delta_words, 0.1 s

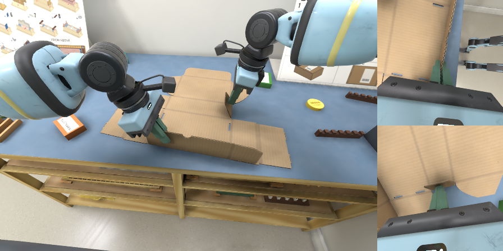R 137 332 397, -16 99 4, 24 -1 97, 0. L -59 336 253, 41 91 -6, -22 3 -97, 3. Base. Camera 1267, 0 75 66, 100 0 0

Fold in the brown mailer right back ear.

R left 21 down 20 away 5 tipnear 1 tipright 6 L right 0 tipaway 0 close 2 B500500500
